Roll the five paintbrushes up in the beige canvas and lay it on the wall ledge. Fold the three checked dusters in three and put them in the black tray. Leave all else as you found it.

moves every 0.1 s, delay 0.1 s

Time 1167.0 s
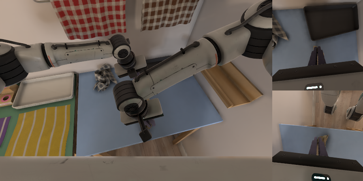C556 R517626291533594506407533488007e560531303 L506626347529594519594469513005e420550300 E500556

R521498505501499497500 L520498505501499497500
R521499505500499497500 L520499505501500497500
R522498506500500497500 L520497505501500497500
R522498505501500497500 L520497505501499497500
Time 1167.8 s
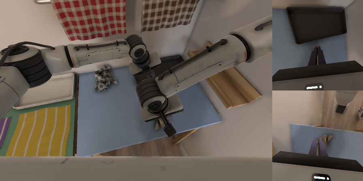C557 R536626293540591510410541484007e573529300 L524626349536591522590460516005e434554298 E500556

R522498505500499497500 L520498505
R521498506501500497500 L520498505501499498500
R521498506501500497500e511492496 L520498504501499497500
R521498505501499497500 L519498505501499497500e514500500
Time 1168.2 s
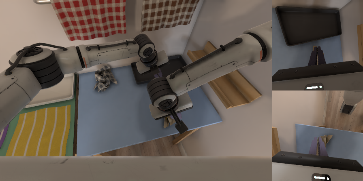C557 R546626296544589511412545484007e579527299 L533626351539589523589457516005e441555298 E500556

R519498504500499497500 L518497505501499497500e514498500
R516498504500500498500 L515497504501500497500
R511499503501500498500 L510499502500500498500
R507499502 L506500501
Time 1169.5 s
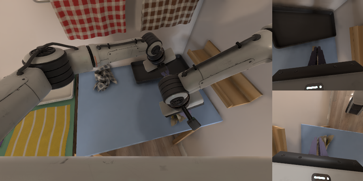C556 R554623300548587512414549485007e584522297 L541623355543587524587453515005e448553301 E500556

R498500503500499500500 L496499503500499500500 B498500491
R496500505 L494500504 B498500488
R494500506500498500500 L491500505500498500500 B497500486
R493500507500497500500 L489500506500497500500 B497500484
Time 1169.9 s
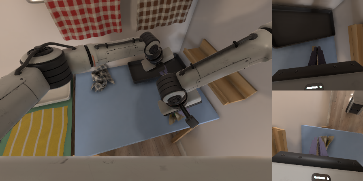C556 R548622301547587513415549483007e579522299 L534622356542587525587453518005e442553299 E500556

R492500508500497500500 L487500507500497500500 B497500482
R491500509500497500500 L485500507500497500500 B497500480
R490500509500497500500 L483500508500497500500 B496500479
R488500510500497501500 L481500508500497500500 B496500478
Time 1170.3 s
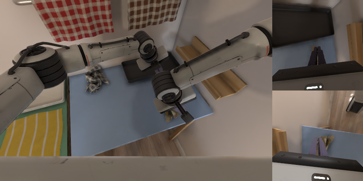C556 R550622308547587514415549480007e581521302 L535622362541587526586453520005e443552305 E500556

R487500510500496501500 L479500508500496500500 B496500478
R486500511500496500500 L478500508500496500500 B496500478
R485500511500495500500 L478500508500496500500 B496500477
R485499511500495500500 L478499507500496500500e484496500 B496500477
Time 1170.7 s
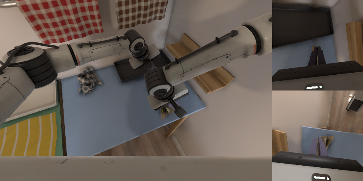C556 R546622312546587517416549474007e578522303 L526622366539587529585453526005e438553304 E500556

R486499510501496500500 L478500507500495500500e484495500 B496500479
R485500509501496500500 L477500506500495500500 B496500480
R485500509500496500500 L477500505500496500500 B496500481
R486500508500496500500 L480499505500497500500 B497500483
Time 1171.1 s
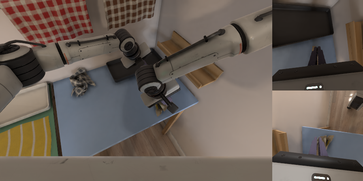C556 R537622319544587521419549469007e571524306 L514623370537587532582453532005e429552305 E500556

R487500507500496500500 L481500504500497500500 B498500485
R488500507500496501500e490499501 L482501503500496500500 B498500487
R489500505500497501500e491497500 L484501503 B498500490
R491500504501498500500e492499500 L486500501500498500500 B498500492
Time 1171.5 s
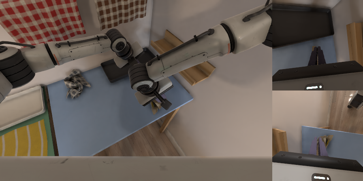C556 R531623322543587523421548463007e566524307 L505623372535587534580453537005e423552303 E500556

R493500503500498500500 L489499501500498500500 B499500495
R494499503500498500500 L491499501500498500500
R495500502 L493500500
R496500501500499500500 L494501500500499500500
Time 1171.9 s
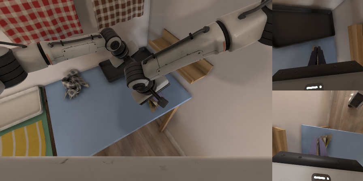C556 R528621322542587524422549461007e563522305 L500620372535587535579453539005e419550302 E500556

L497500500
hold
hold
L500500500
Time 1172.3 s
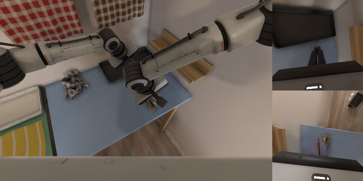C556 R527620322542587525422549461007e563522306 L499621372534587535579453539005e417550302 E500556

hold
hold
hold
hold
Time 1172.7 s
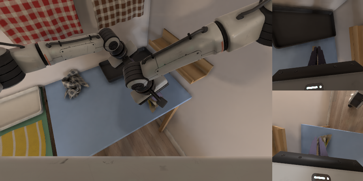C556 R527620322542587525422549461007e563522306 L499621372534587535579453539005e417550302 E500556

R499500500 L499500500
R498500499499500501500 L498501499499500501500
R496501498499500502500 L497502498
R495502497498500502500 L495503497499500502500
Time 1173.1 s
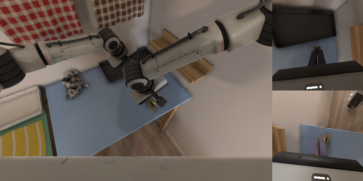C556 R527620322541588524421548461007e563522306 L498621371534588535580454539005e417550302 E500556

R493503496498500503500 L493504496498500503500
R492503496498501503500 L493504497497500503500
R492502495498501503500 L493504497497499503500
R492502495497500504500 L493504496498499503500
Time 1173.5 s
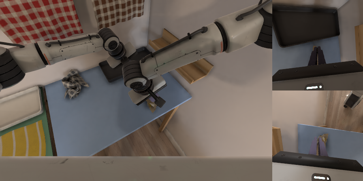C556 R523622321538590521419543460007e563523306 L495623370530590532581459541005e417550302 E500556

R492502496497500504500 L493504496498500503500
R492503496498500503500 L492505496497500503500
R492503496498500503500 L493505496497500503500
R492503496498500504500 L494505497497500503500
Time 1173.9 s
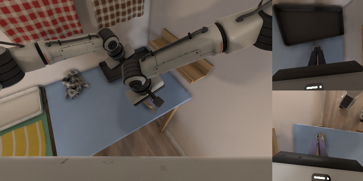C556 R520623319533593518417537458007e564525306 L492625368526592528583464543005e417550302 E500556

R493504496498501504500 L495505498497500503500
R493505495498501504500 L496505498497500503500
R492506496498500504500 L496505498497500503500
R492506496498500504500 L497505498497500503500
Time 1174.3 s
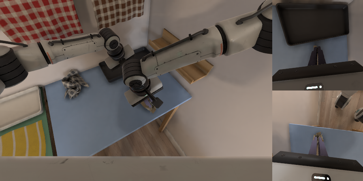C556 R516625317527595514415531458007e565526306 L490627367522595524584470544005e419550302 E500556

R493506496497501504500 L496506499497500504500
R493506496497501504500 L497506499497501504500
R493506496498500504500 L497505499496501503500
R492505496498500504500 L497505498496500503500
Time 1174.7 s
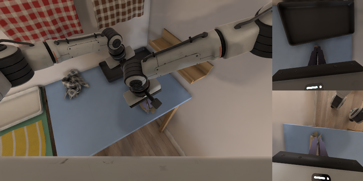C556 R513627315522597510413524458007e566529306 L489629367517597519586476545005e423550303 E500556

R493506496498500504500 L497506499497500503500
R494506497498500505500 L499506499497500504500
R494507497498500505500 L499506500497500504500
R495507497498501504500 L501506501497500503500
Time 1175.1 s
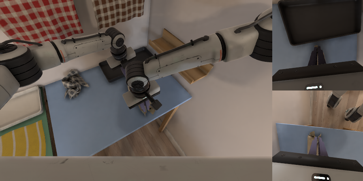C556 R510630314515599508411517457007e568532306 L488632366511598514587483546005e428550304 E500556

R495507497498501504500e502502501 L501507502497500503500
R496507498498500504500 L502507502497500503500
R497507498498499504500 L503506502497501503500
R497507498499500504500 L503506502497501503500
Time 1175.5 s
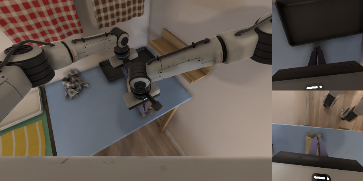C556 R508633312509599504410510457007e569533306 L488635367507599509588489546005e435551304 E500556

R498507499499500503500 L503506502498500503500
R500507500499500502500 L504506502499500502500
R502506501499500501500 L504505503499500502500
R502506501499500501500 L504504503
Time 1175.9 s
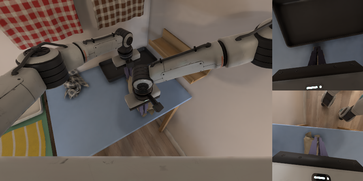C556 R508636312505600503410506457007e571536305 L490637368504600506589494546005e444552304 E500556

R502505501 L503504502500500501500
R501504501500500501500 L502504502500500501500
R501503500500500501500 L502503502500500501500
R501502500
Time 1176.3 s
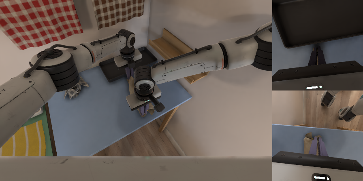C556 R508638312504600502410504457007e573537305 L491639369502600505589496546005e452553303 E500556

hold
hold
hold
L501500500500500500535
L500501500
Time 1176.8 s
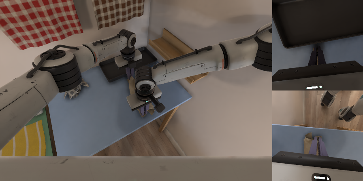C556 R509639312504600502410504457007e573538305 L491639369502600505589496546005e453553303 E500556

hold
hold
hold
hold
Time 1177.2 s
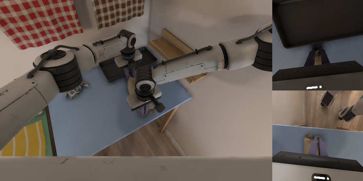C556 R509639312504600502410504457007e573538305 L491640369502600505589496546031e453553303 E500556

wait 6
L500499500
L500497500
L500494500500500499500
L500492500501499498500
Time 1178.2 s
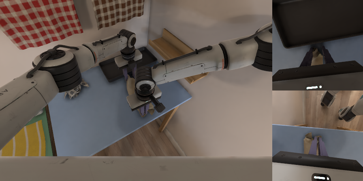C556 R509639312504600502410504457007e573538305 L491639369502600505589496546040e453553303 E500556

L499490500501499498500
L499488499501500498500
L499488497501501498500
L497490494500501498497
